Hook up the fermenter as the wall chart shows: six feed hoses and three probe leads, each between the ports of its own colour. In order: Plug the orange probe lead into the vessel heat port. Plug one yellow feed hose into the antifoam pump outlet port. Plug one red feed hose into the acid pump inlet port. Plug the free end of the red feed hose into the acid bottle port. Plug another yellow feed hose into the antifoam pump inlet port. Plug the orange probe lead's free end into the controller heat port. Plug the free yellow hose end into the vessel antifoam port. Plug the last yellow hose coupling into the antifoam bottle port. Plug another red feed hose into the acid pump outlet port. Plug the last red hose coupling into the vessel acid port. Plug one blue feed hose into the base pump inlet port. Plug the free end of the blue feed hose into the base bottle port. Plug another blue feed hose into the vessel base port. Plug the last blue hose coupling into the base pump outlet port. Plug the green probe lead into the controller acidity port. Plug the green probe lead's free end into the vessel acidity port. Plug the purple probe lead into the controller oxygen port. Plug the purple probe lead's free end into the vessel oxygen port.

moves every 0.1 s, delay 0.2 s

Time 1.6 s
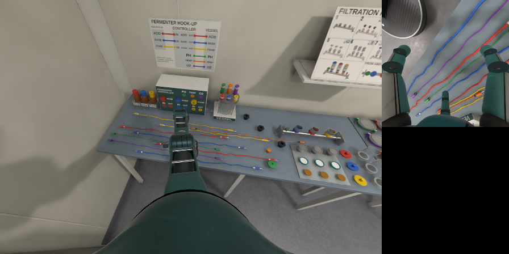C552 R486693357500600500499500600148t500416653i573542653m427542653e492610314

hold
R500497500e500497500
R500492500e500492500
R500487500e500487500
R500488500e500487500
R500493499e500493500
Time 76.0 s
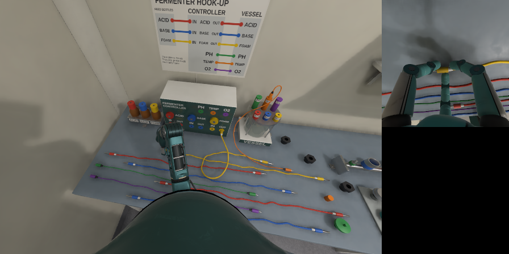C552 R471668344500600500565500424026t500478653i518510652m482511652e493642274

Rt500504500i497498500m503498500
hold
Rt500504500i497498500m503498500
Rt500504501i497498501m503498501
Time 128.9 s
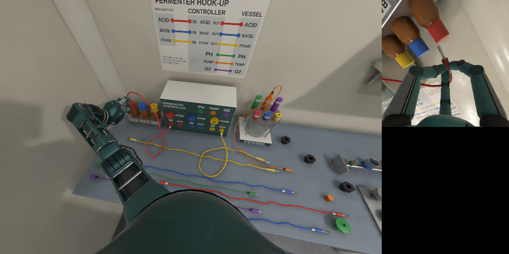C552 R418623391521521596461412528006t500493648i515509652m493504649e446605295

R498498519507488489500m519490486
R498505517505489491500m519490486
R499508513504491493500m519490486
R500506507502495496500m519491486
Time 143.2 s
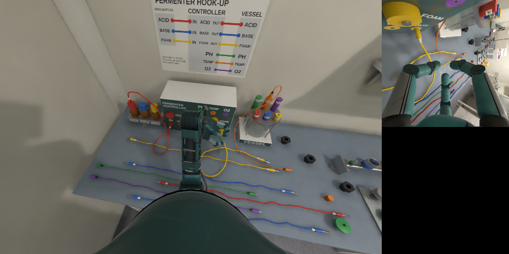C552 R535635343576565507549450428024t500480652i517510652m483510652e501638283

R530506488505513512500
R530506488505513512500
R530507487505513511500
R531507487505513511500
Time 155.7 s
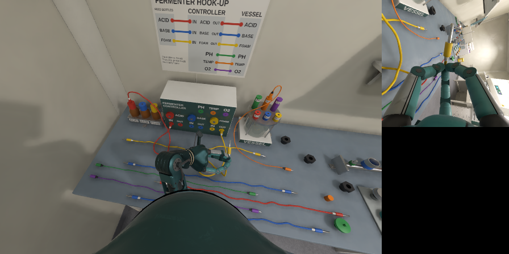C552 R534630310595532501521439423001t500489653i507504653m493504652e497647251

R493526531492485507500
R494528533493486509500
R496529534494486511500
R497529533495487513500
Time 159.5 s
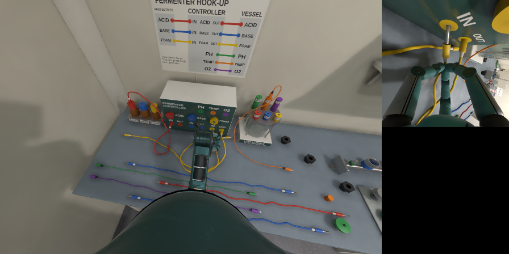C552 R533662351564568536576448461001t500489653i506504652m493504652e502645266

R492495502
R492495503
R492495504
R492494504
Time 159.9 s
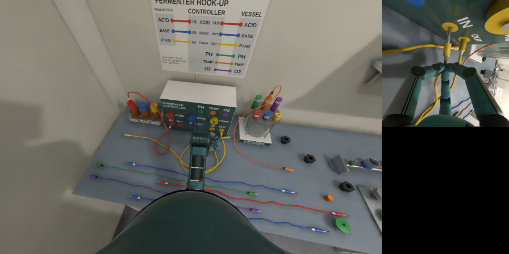C552 R530660351564568536576449461001t500489653i506504652m493504652e501645266

R495496504
hold
hold
R500499506t500526484i472484476m528484476
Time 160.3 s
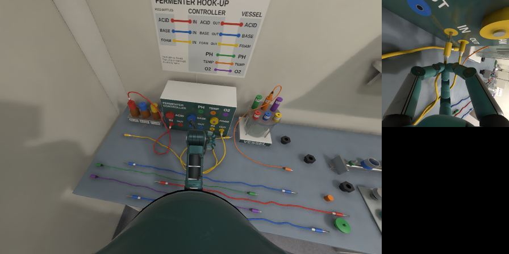C552 R527658351564568536576448461001t500489653i506504652m493504652e501645267

R499499510t500527483i470483474m530483474
R497498512504497499500t500528482i470483473m530483473
R497498513508493498500
R499500512508493499500
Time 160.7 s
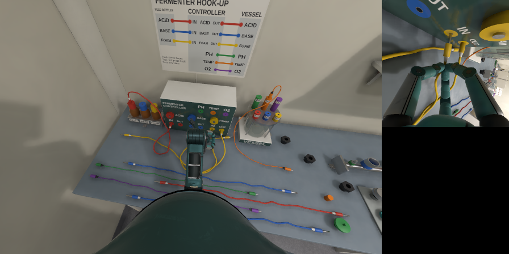C552 R527658352564568536576448461000t500489653i506503652m493504652e500644269

R499500511508494499500
R497499512508494499500
R496498514507494499500
R497497516505495499500
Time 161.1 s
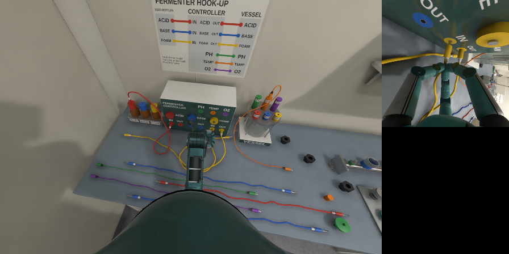C552 R526658355562563547578451462000t500490653i506503652m493504652e500645265

R499496517
R500496518
R501496519
R500498519
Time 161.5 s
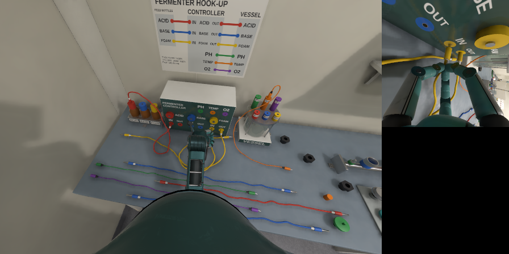C552 R526657357560560553580452464000t500490653i506503652m493504652e500646263

R499500520
R498499520
R498497521
hold
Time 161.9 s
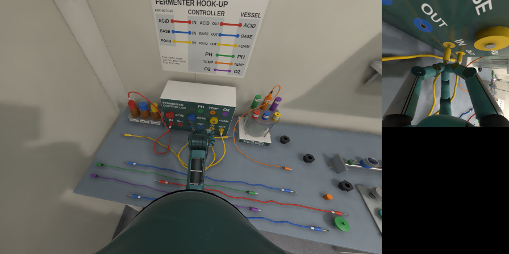C552 R527658358560560553580452464000t500490652i505503651m493504652e501646265

R499504505500500500500
hold
hold
hold
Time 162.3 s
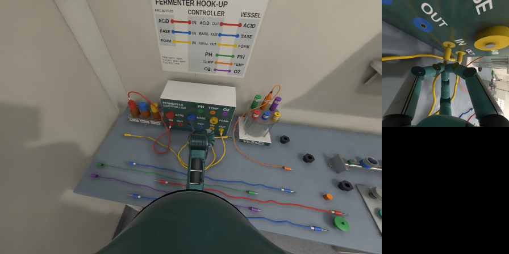C552 R526658358560560552580452464000t500490652i505503651m493504652e500646264

hold
R499500509
R499500508
R499500507
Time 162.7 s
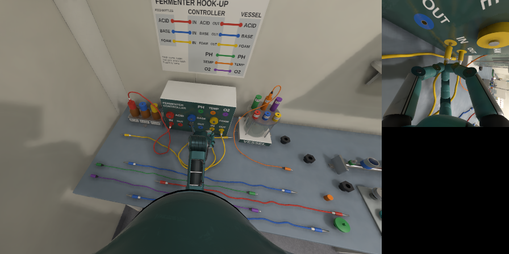C552 R527658356561561551579451463000t500490653i506503651m493504652e500646263

R499500506
R499500505
R499500505
R499500505
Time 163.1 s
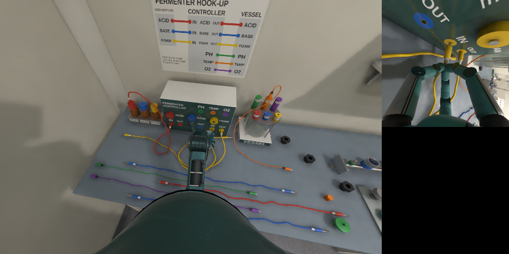C552 R527658356561561551579451463000t500490653i506503651m493504652e501646262

R499500504
R499500503
hold
R497498506501498500500
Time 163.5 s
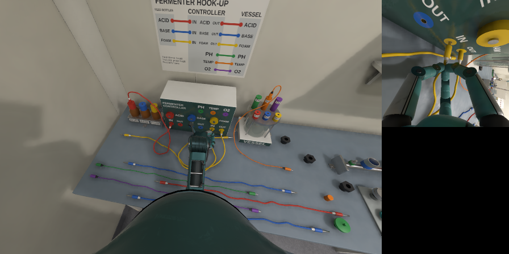C552 R527658355561560552580452463000t500490653i506503651m493504652e501646261

R493495508503497499500
R492495510503497499500
R494497512
R495497513
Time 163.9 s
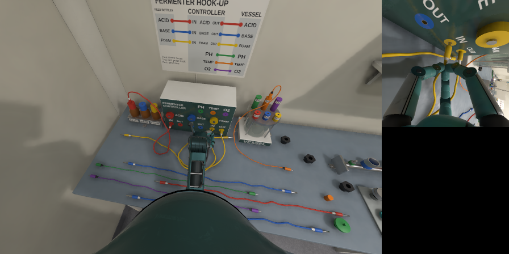C552 R526658355560560553580452464000t500490653i506503651m493504652e500646261

R496495514
R497495514
R499497512
R498498512
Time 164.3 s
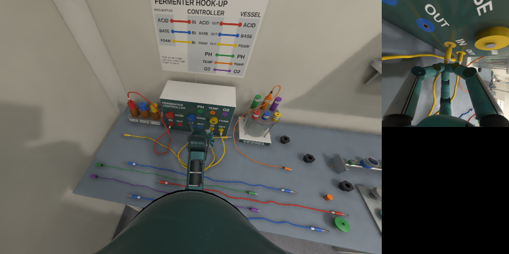C552 R525657357560559553580451464000t500490653i506503651m493504652e500646263

R498499510
R496498509
R494497510
hold
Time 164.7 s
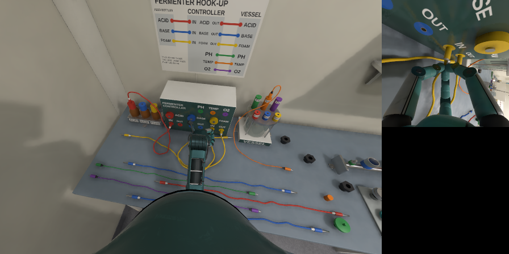C552 R526657358560559554580452464000t500490653i506503651m493504652e500646263

R495497510
hold
hold
R498499509
R501501509
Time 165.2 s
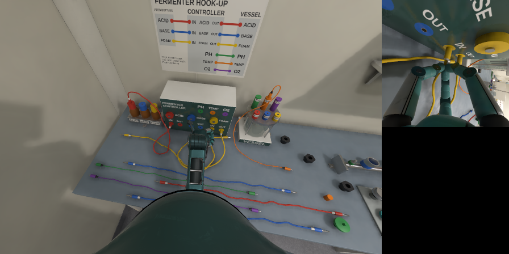C552 R526657358560560553580451464000t500490653i506503651m494504652e500646264

R500501510
R499500512
R499499512
R500498512
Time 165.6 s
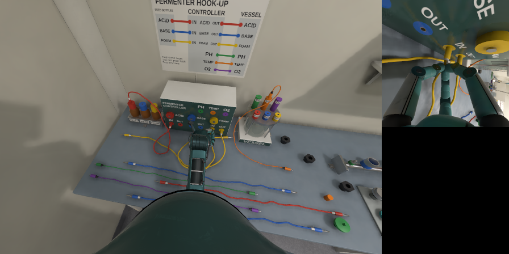C552 R527658359560559554580452464000t500490653i506503651m494504652e501646264

hold
hold
hold
R499499506t500524485i474485478m526485478
R499500501t500511492i488493490m513493489
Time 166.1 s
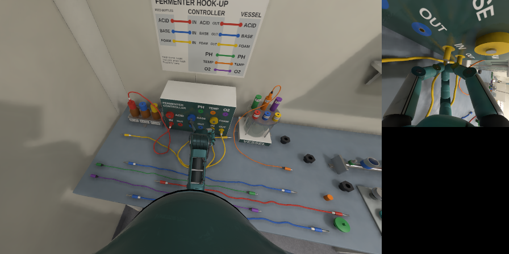C552 R527658359560559554580452465000t500490652i505503651m494504651e501646264

R499501502t500495498i506503499m495503498
R499500502t500490500i512507501m489506501
R497498500t500489501i513508502m488507502
R495496498t500491502i513507503m488507504
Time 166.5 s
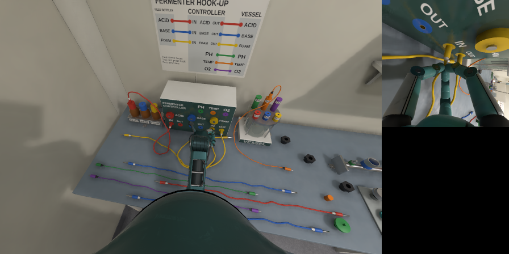C552 R527658358560559555580452465001t500489652i506504651m493504651e501646262

R493493496t500497500i504502501m492505502
R490489495t500501500
R489488494i498499500m499500500
R491490493m503498500
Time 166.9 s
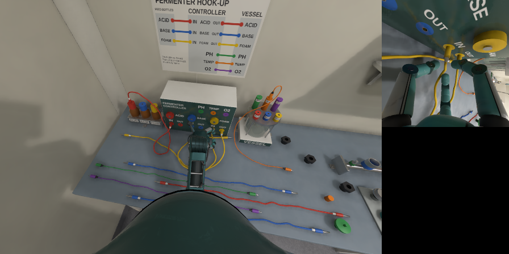C552 R525656356559559555580452465029t500478652i520512653m480512653e501646260

R494494495
Rm503498500
hold
R500500500
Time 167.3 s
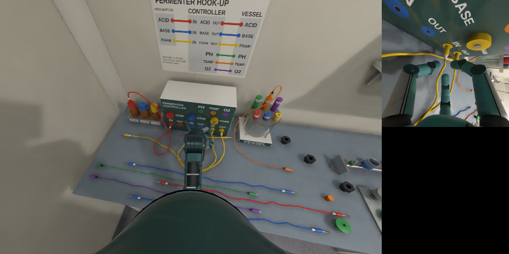C552 R522652354559558555580452465026t500480652i518511653m480511653e500646261

R501498499500501500500t500502500i498499500m502499499
R507490496501503501500t500506498i492496497m508495496
R516481492501507501500t500501500i498499500m502499500
R528478487501512502500t500506498i492496497m508495497
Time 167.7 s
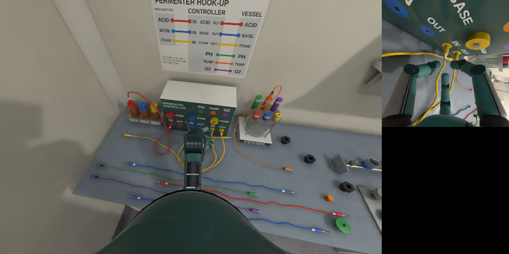C552 R522651353560559555580452464023t500481652i517510652m483510652e500646261

R537481484501515503500t500498501i502501501m497502501
R544489483501517504500m497502501
R548496484501518504500
R549500485500518503500
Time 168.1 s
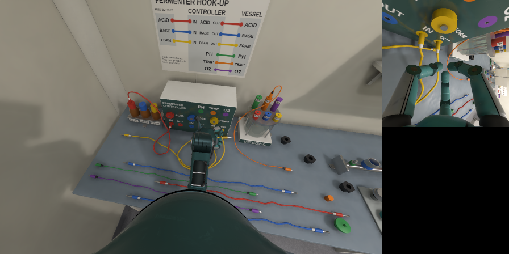C552 R533643348566560546575455451012t500485651i512507651m488507650e502645264

R549500485500518503500
R549499485501518503500
R549499484501518503500
R549500483501519503500
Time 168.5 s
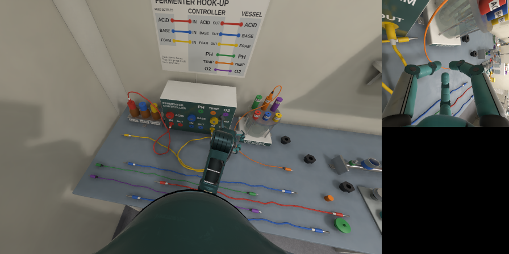C552 R558643339572564525560461430020t500482652i515509652m484509652e508644267

R548503482501519504500
R545510481500518504500
R543516482500517504500
R541523484501517504500
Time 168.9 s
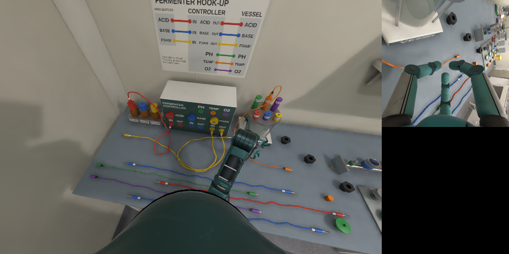C552 R579644331573568505539465415020t500482652i515509652m484509652e516642271

R537528487500516504500
R530526491500514503500
R522521496500511502500
R511512499500505501500
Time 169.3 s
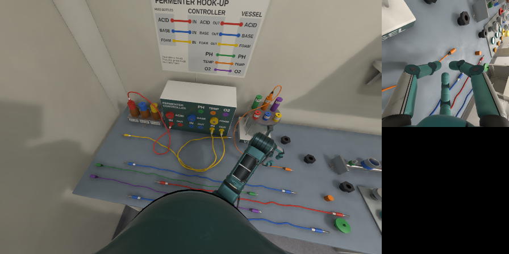C552 R596654324567573487519466408020t500482652i515509652m484509652e523639272

R502504500500501500500
R499500500500500500500
hold
R501501500
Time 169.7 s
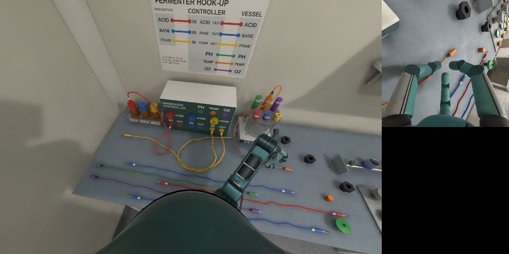C552 R601659323565574482512467407020t500482652i515509652m484509652e525638272

R506507499500499500500
R511513497500498500500
R513516496500498500500
R513515496
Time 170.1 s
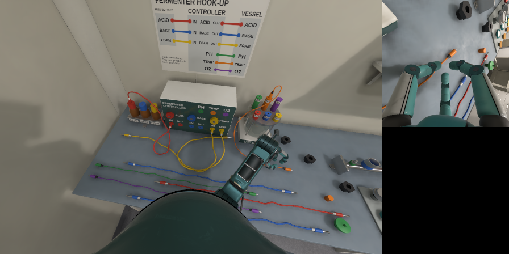C552 R603661323565574483513467407020t500482652i515509652m484509652e526638272

R511512497500499500500
R509509498
R506508499
R504507499
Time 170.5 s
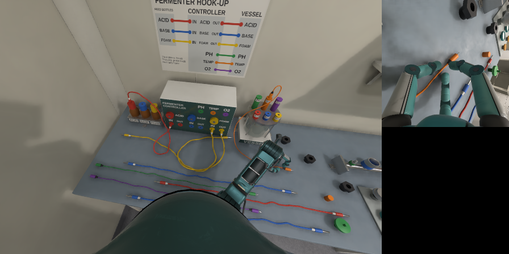C552 R608667321565574483515466407020t500482652i515509652m484509652e527638271

R503506498500500501500
Rt500500502i498499501m501500501
Rt500502501i497498500m502499501
Ri496498500m502499501
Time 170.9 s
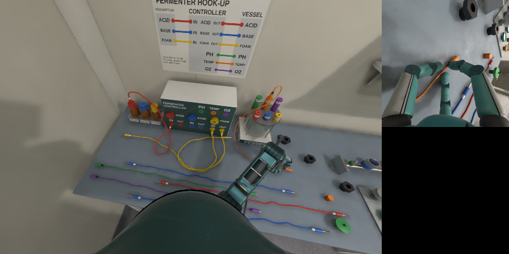C552 R610668321565574485515467407017t500484651i515509652m485509651e529638271

Rt500502501i495497500m502499501
Rt500502502m502499501
Ri495497500m503499501
Rt500503501i495497500m503498501
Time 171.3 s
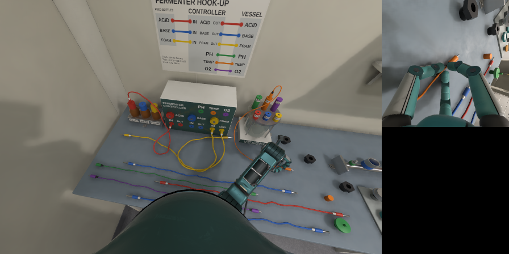C552 R610668321565574484515467407007t500489651i511506653m489506652e529638271

Rt500503501i495497500m503498501
R500504499t500504500i495497499m504498500
Rt500505500i499499499m505497500
Rt500506499m506496499
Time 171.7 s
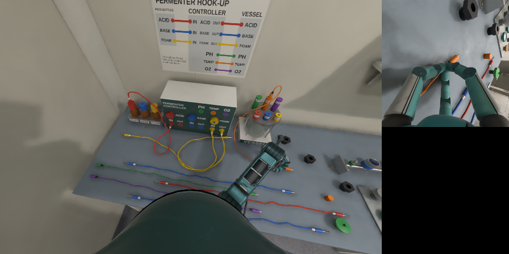C552 R610668321565574484515467407001t500492653i507504654m491505653e529638271

Rt500506497i491495496m507496496
R500504499t500509495i486492493m511494493
R500498499t500510494i486492492m512493492
R500488499t500509496i488493494m510494494
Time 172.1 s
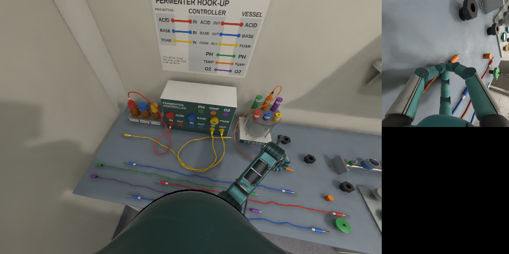C552 R610668321565574484515467407000t500493654i507504654m493504654e529638271

R501474500t500510495i488493493m511493493
R500466500i487492492m513493492
R499477500t500512494i485492491m514492492
R500492500t500512493i484491490m515491491
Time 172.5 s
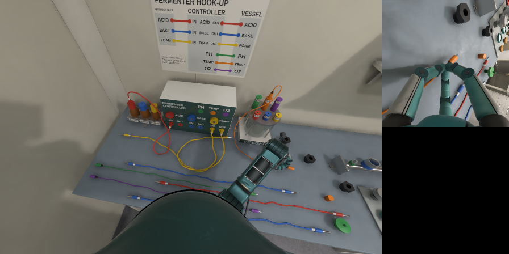C552 R610660321565575484515467407000t500493654i506503654m493504654e529637272

Rt500513493m515491490
hold
hold
hold
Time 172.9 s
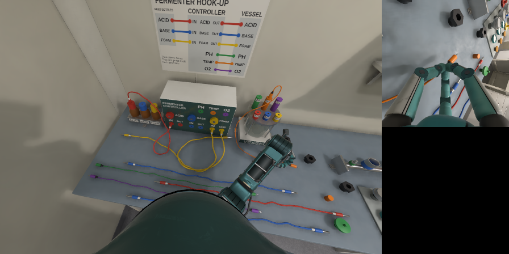C552 R610656321565575484515467407000t500493653i506503654m493504654e531636273

R495492502502496501500
R489482505505491502500
R484475507507488503500
R480472508508486504500t500514492i483490488m516491489
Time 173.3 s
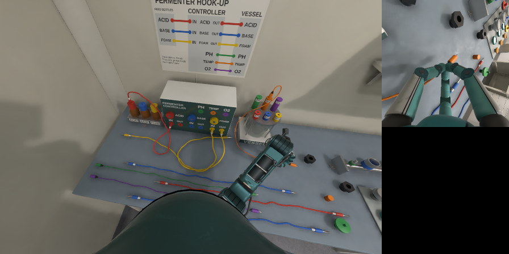C552 R608654322564576488520469407000t500493653i506503654m493504654e531636273

R477472508509485504500t500516491i480489486m519489487
R476474509510484504500t500518490i478487484m521488485
R475479509509484504500t500520488i476486482m524486482
R474482509509484504500t500522486i474485479m526485480
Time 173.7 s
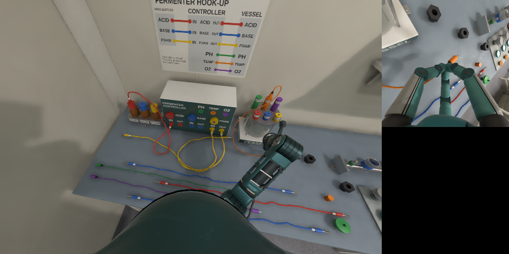C552 R599642326561579512541483410000t500493653i505503653m493504653e532636271

R473485509509483504500t500523486i473484478m527485479
R472488509508483503500t500523485i472484477m527484478
R472492509508483504500
R472494510508483504500
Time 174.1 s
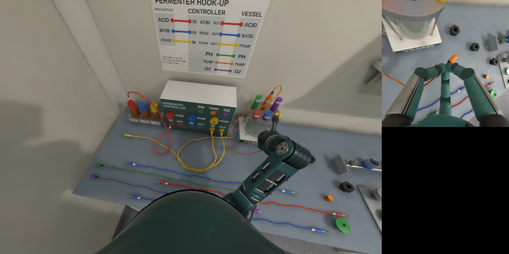C552 R587634330550578537563497422000t500494653i505503653m494503653e533637269

R472495510508484504500
R472497509508484504500
R471498509508483505500t500518490i478487484m521488485
R471498509509484505500t500512494i485491491m514492491
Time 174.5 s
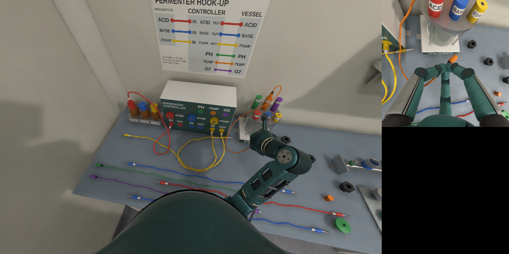C552 R576632335537575555578507438000t500494653i505503653m494503653e531638266

R470497508509484505500
R470497507509484505500t500514492i482489488m517490489
R470497507509484504500t500517490i479488485m519489486
R470497507509484504500t500519489i477487483m522487484
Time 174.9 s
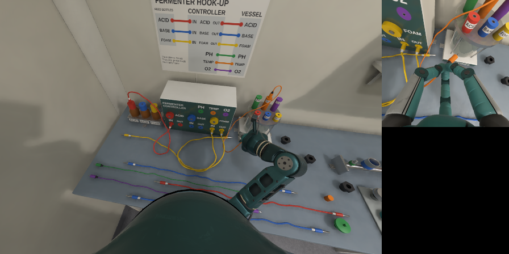C552 R560630339513567573591521464000t500493653i506503654m494504653e529640264

R470496506509484505500t500513493i484491489m515491490
R471495506509483505500t500512494i485491490m514492491
R471494507509483504500
R471493509509484503500
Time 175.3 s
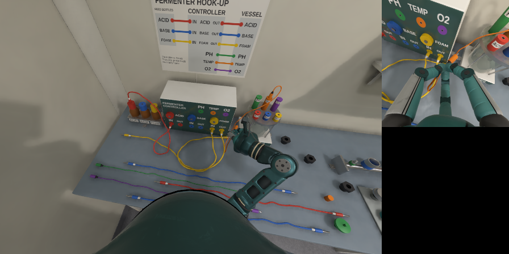C552 R546628343490557582595531490000t500493653i505503654m494504653e526641263

R471494510508484503500t500512493
R472495512508484504500
R476495512507487504500
R482496511506490503500
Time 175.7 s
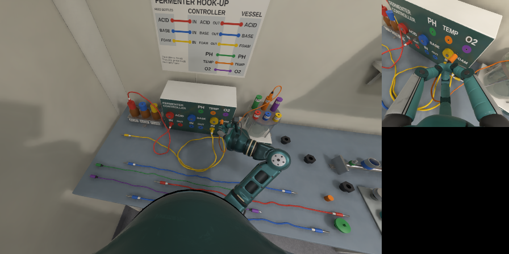C552 R533625347467545583592535518000t500493653i505503654m494504653e525641265

R490498507503494502500
R497499502501498501500
hold
hold
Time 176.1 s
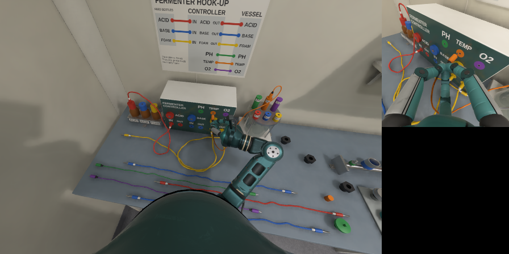C552 R526624350455538581587537532000t500493653i506503654m494504653e525640269

hold
hold
hold
R503500501t500514493i482490488m517490489
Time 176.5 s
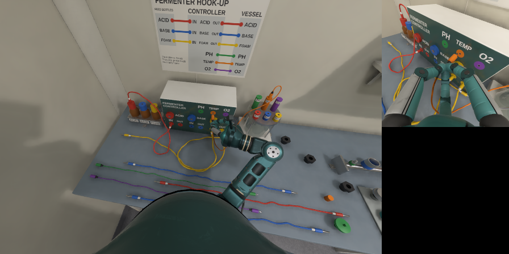C552 R526624350455537581587537532000t500493653i506503654m494504653e525640269

R506500501t500515492i481489487m517490488
R505500501
hold
R499502504
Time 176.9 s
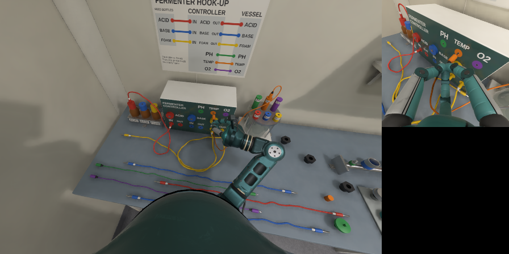C552 R527624351455537581587537532000t500493653i505503654m494504653e526639269

R498505507
R499505507
R500504505
R499503504
